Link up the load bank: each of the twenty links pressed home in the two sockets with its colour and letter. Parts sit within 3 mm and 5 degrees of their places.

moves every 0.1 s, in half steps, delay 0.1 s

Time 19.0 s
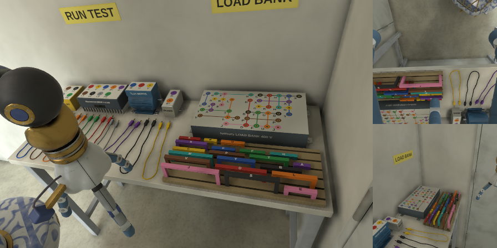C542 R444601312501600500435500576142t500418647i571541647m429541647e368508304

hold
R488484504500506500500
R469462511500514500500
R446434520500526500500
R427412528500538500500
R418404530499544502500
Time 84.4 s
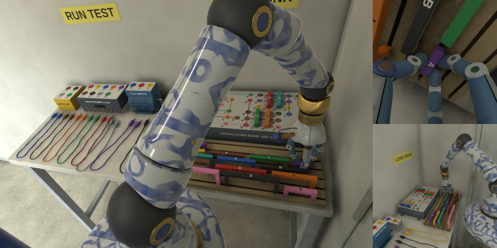C542 R561658364497599483528517595014t500481647i510506647m487507647e513538346

hold
Rm501499500
Rt500517492i480488485m520489487
R500494500t500531481i466479466m535480469
R500486500t500540470i460475448m540477454
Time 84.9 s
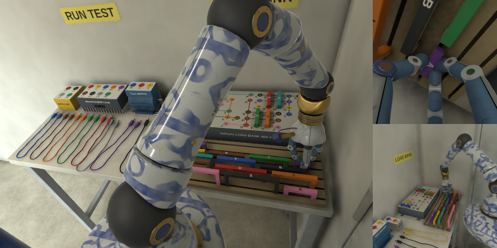C542 R561657364497599483528517595005t500483646i504505645m493505644e513537346

R501476501t500538471i462475451
R500468503m537477456
R497454506
R490442512500496500500t500536473
R469438534501478501500
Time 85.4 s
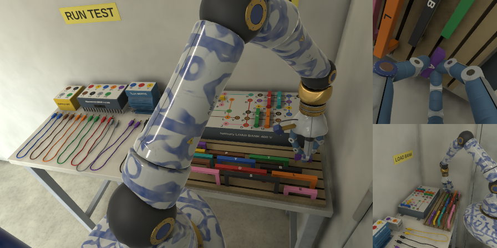C542 R561647365497599484527517595004t500485645i503506645m494506644e509532343

R448440558503458503500
R428454579503446503500
R418470591503442503500
R412482596503442503500
R410488598504444502500
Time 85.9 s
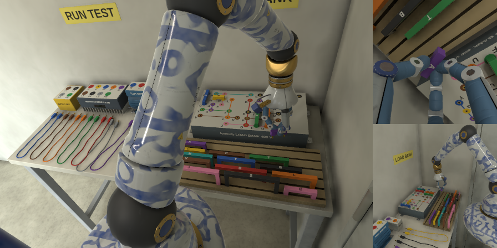C542 R542636386502599486481514597004t500485645i503506645m494506644e498526345

R408496598504444502500
R409500596503446503500
R409504596504446504500
R409506596506444503500
R412508594506442503500
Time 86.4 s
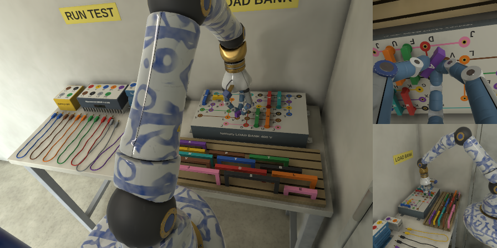C542 R518637413506599491435511575004t500485645i503506645m494506644e491530354

R415510591504440502500
R427512580504442502500
R440512565506446503500
R458514543506456503500
R476514524504470502500
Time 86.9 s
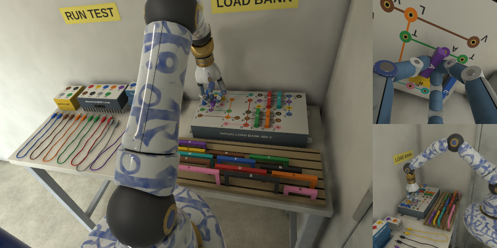C542 R500640432508600497406508534004t500485645i503506645m494506644e487538363

R490508512503484500500
hold
hold
hold
hold
hold
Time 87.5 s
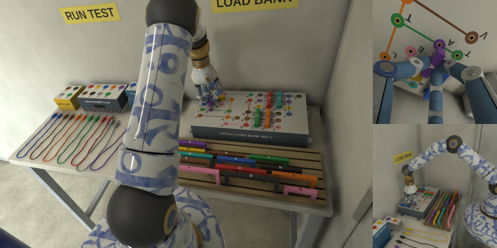C542 R499641434508600499404508528004t500485645i503506645m494506644e487539364

R501500499
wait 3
R501500499501496504500
R502504496507492510500
R502508496507492510500
R501510499504496507500
R499512501
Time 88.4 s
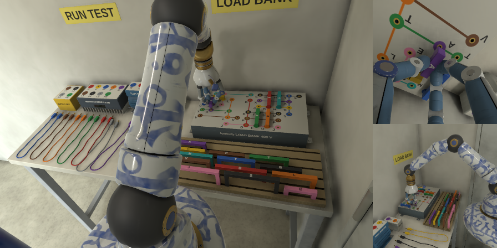C542 R499643433502600502403501524004t500485645i503506645m494506644e491538362

R500512500
R500510500
R500514500
R500516500
R500518500
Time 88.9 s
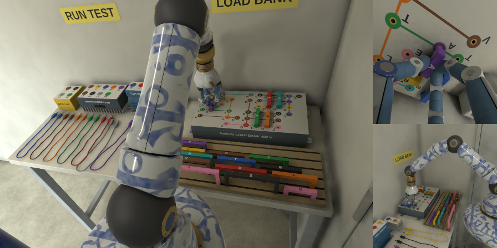C542 R499645433501600503403500524004t500485645i503506645m494506644e491539363

R500520500m537476457
R500522500
R501526499
R501530499
R500526500
